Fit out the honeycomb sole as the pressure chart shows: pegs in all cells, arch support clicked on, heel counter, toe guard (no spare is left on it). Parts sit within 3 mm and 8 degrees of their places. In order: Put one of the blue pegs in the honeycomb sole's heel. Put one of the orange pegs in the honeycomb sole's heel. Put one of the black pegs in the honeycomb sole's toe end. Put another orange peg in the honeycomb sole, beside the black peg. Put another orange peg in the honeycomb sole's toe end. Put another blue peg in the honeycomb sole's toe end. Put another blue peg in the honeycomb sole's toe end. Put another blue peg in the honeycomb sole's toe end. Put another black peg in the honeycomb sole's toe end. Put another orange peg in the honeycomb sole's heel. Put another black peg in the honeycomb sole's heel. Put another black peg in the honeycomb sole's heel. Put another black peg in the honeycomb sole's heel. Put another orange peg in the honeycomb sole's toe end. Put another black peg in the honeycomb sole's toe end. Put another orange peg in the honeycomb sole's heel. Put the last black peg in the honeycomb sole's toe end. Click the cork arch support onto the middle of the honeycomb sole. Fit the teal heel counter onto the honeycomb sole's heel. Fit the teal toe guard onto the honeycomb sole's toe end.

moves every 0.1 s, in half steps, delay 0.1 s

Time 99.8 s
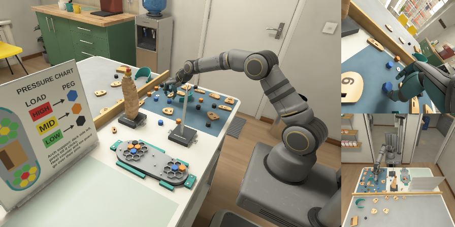C535 R508635486500600500424500565021t513516604i513562605m506537562e579561417

R500526500t500508500i500492500
R500520500500504500500t500502500i500497500
Rt500506499i501494499m500500499
Rt500503500i500496500m499500500
Ri500496500
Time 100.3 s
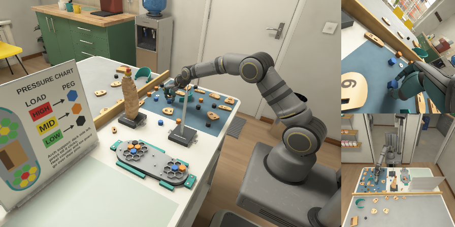C535 R507641485500600500431500573014t513521604i513557605m506537562e575562415

Rt500500501i500499500
Rt500502499i500498499
Rt500507498i501494498m500500498
Rt501510497i501491497
Rm501500497
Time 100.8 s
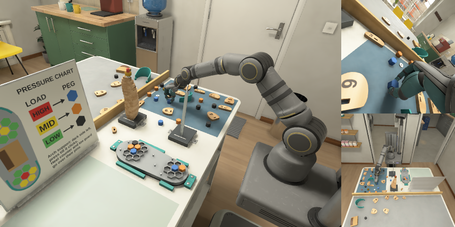C535 R507642485500600500432500573009t513524604i513554605m505537561e575562415

Rt501509498i501491498m500500497
hold
R500496502m500500497
R500480502
R500458500
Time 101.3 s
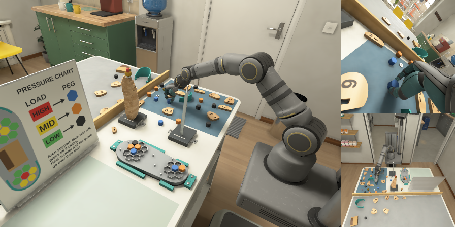C535 R507641485500600500432500573009t513524604i513553605m505537557e575562415

R500422492m500500498
R499392479
R494380454500502500500
R491382428500504500500m500500498
R487398403500506500500
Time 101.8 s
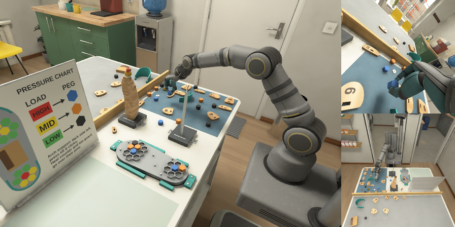C535 R507625481500600500432500573009t513524604i513553605m505537555e578556411

R485414384500508500500
R483428373500508500500
R485434367498508500500
R485436365498508500500
R483438365498508498500
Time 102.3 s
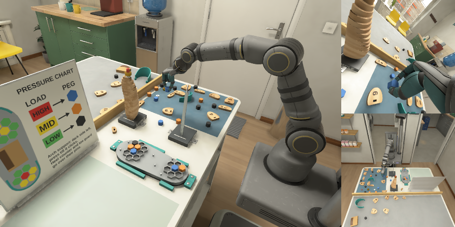C535 R504609458500600500435500576009t513524604i513553605m505537553e582545395

R477446364500508498500
R471456362500508498500
R461476362500508500500
R450498366500508500500
R441522372500508500500
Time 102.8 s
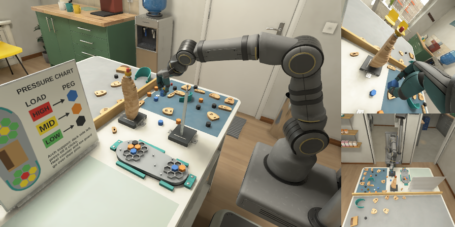C535 R498600432500600500440500580009t513524604i513553605m505537553e588540383

R431542378500508500500
R426554383500508500500
R425560387498508500500
R425564387498508500500
R426566389500508500500
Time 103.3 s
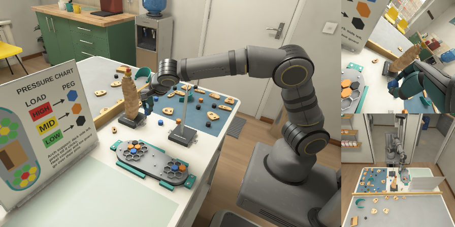C535 R484609408500600500444500583009t513524604i513553605m505537553e578545376

R429570394
R435576406500506502500
R449578425
R465578447
R480566469
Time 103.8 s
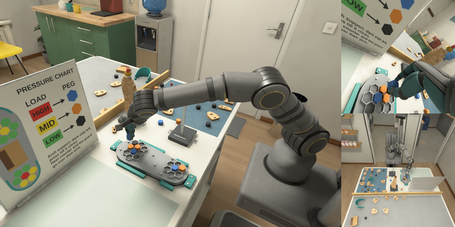C535 R472623390500600500448500585009t513524604i513553605m505537553e565557369

R489550483
R495530495500500500500
hold
hold
hold
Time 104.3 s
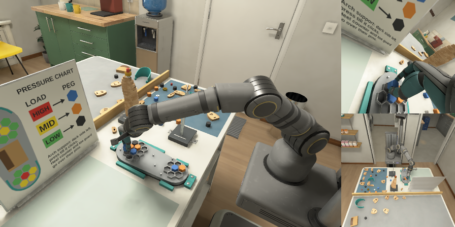C535 R470631386500600500448500585009t513524604i513553605m505537553e561562366

R502500502
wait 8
R502498502
hold
hold
R502504502500496500500
R502510500500490500500
R502514500
R502516500
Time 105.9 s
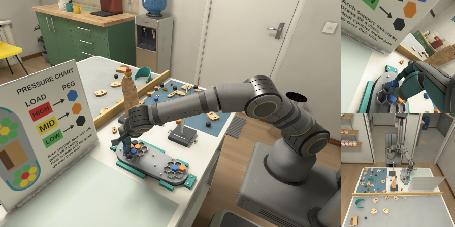C535 R470632386500600500446500584009t513524604i513553605m505537553e561562366

R500512502
R500512502
R500510502
R502508502
R502508502
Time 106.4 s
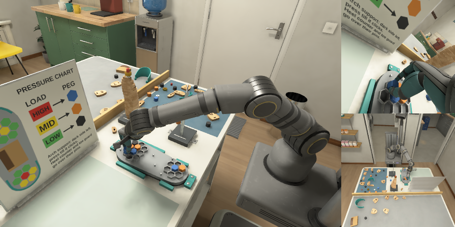C535 R470634386500600500444500583009t513524604i513553605m505537553e561562366

R502508502
hold
hold
Rt499509498i501491497m500501499
R502500502
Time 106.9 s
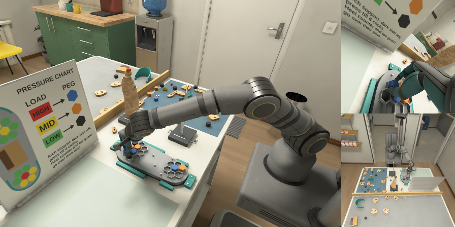C535 R470636386500600500444500583009t513524604i513553605m505537553e561563366

hold
hold
Rt500505499i501495499
Rt500499500i500499500
Ri500501500
Rt500498500i500502500
